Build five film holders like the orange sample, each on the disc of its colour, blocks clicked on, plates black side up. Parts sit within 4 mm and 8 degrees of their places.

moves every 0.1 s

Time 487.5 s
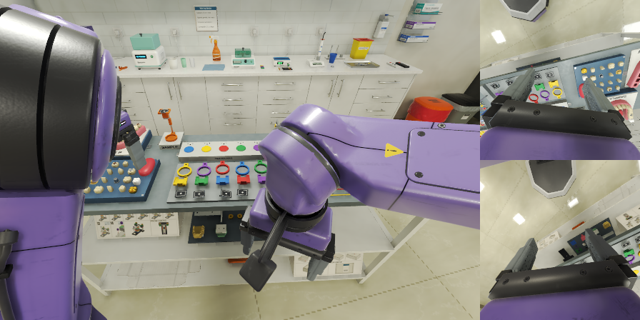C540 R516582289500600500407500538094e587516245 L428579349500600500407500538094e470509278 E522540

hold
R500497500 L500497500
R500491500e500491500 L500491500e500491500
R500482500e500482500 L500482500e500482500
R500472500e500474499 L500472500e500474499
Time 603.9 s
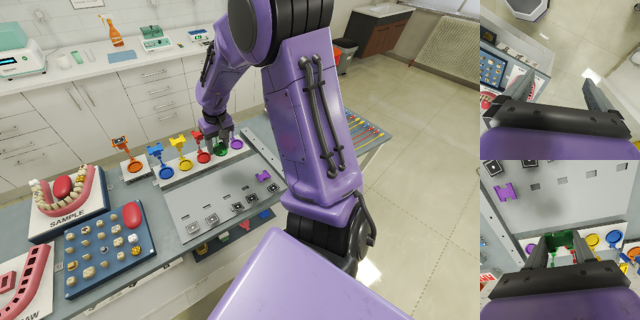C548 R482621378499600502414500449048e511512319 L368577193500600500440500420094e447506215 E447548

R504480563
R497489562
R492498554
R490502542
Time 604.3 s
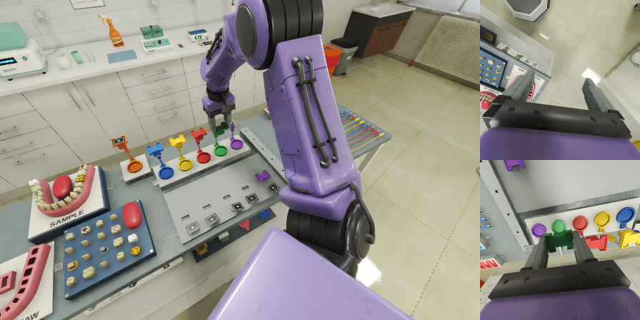C548 R482615397498600502414500449048e512518329 L367577193500600500440500420094e447506215 E447548

R492503526
hold
hold
hold
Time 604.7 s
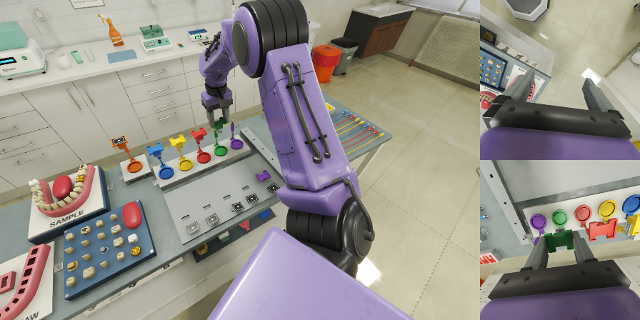C548 R481616403498600503414500449048e511523333 L368577193500600500440500420094e447506215 E447548

hold
hold
R499503500499500499500
R499506500498500499500
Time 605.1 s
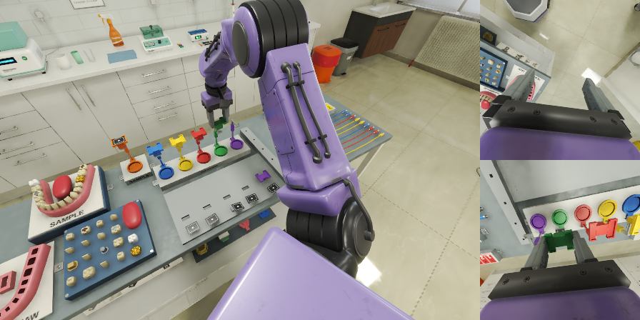C548 R480616403498600503414500449048e511523333 L368577193500600500440500420094e447506215 E447548

R499509500
R500510500
R500510500
R500510500
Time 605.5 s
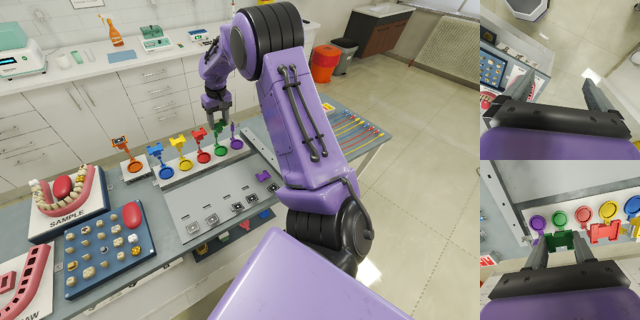C548 R480619403499600501414500449048e510524334 L368577193500600500440500420094e447506215 E447548

R500507500
hold
hold
hold
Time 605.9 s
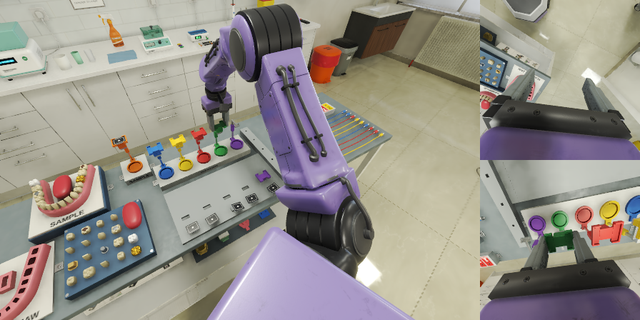C548 R480620404499600502414500449048e510525335 L368577193500600500440500420094e447506215 E447548

hold
R500506500
R500510500
R500514500
R500517500
R500519501
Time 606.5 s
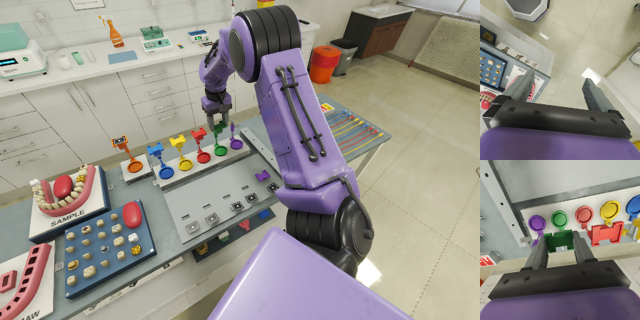C548 R480621405498600503414500449048e509526336 L367577193500600500440500420094e447506216 E447548

R500520501
R500520501
R500519501
R501512501
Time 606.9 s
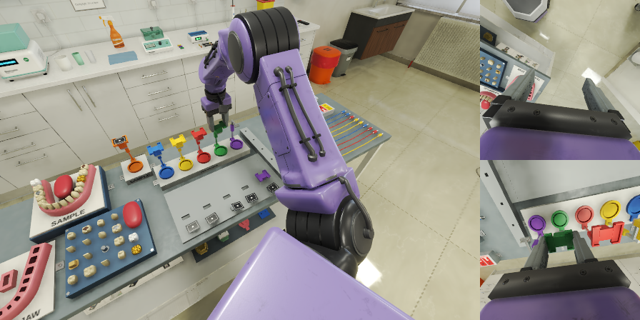C548 R480621405499600503414501449048e508526337 L367577193500600501440500420094e447506217 E447548

R501505501
R501498501
R501492500
R501490500
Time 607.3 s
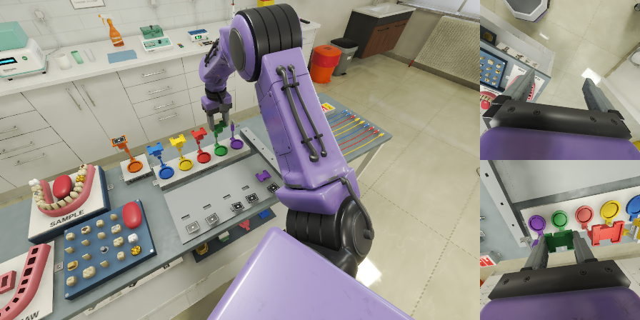C548 R480620404499600502414500449048e510525335 L368577193500600500440500420094e447506215 E447548

hold
hold
hold
hold
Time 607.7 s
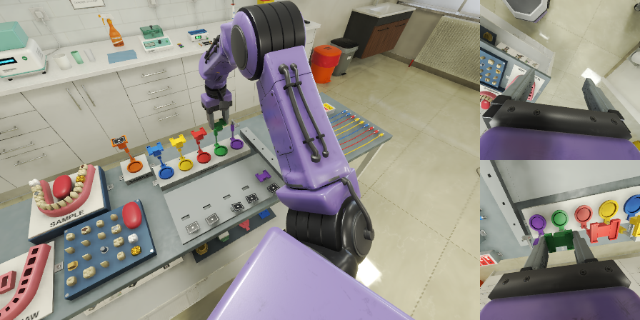C548 R480618404498600502414500449048e510524334 L368577193500600500440500420094e447506215 E447548

hold
R499504499499500499500
R498507499
R498508499
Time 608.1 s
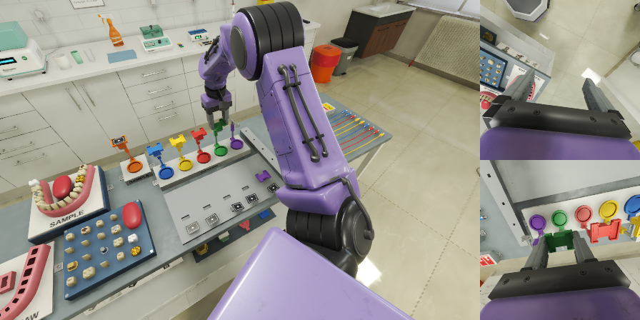C548 R480619403499600502414500449048e510524334 L368577193500600500440500420094e447506215 E447548

R499507499500500499514
hold
hold
hold
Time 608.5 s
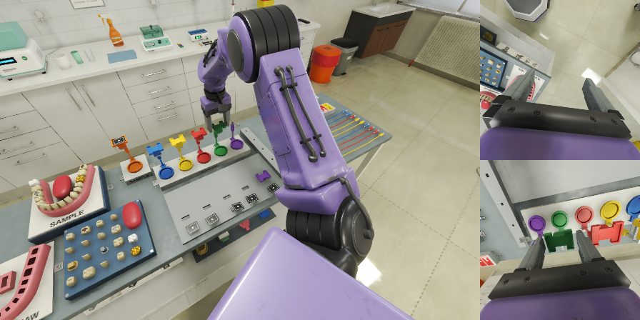C548 R480621403500600502414501449062e509525335 L368577193500600500440500420094e447506215 E447548

hold
hold
R506497490
R512496479
R521496465
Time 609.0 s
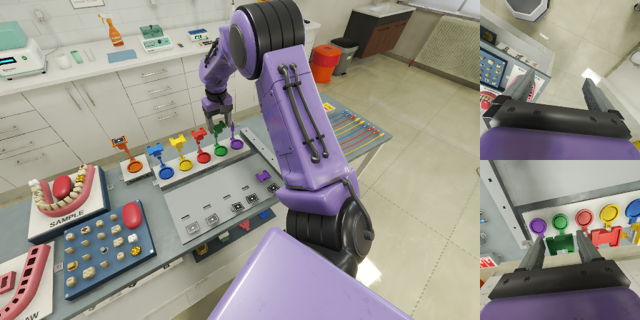C548 R482620400500600502414501449062e510523333 L368577193500600500440500420094e447506215 E447548

R527499457499500500503
R536509455
R542520458
R548531464
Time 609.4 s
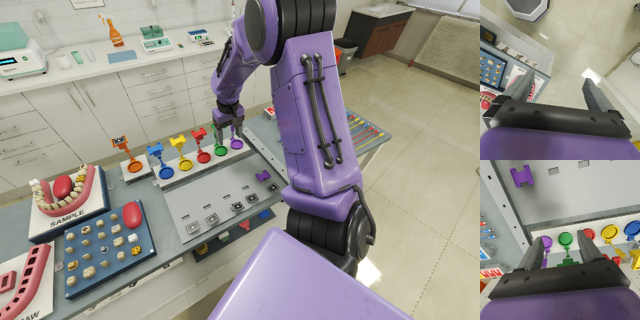C548 R493623387500600501414500449065e515515327 L368577193500600500440500420094e447506215 E447548

R549538469
R550542472
R550542473
R550542473499500499500
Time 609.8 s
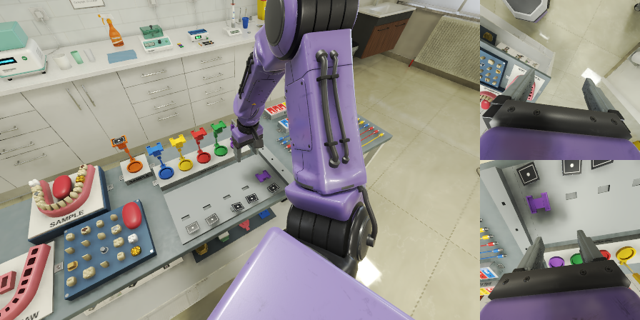C548 R508636378500600501414500449065e521514327 L368577193500600500440500420094e447506215 E447548

R548540474
R542535478
R533527483
R520517489
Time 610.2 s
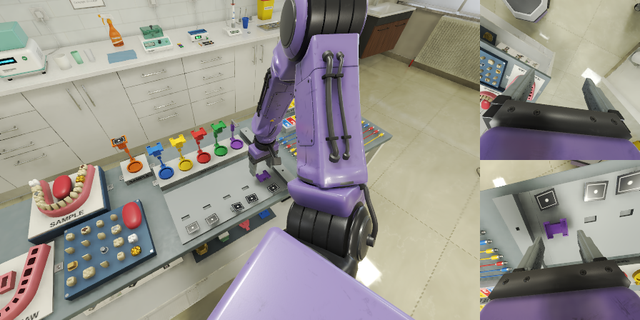C548 R521647371500600500414500449065e527517332 L367577193500600500440500420094e447506215 E447548

hold
R503503498500500500500
hold
hold
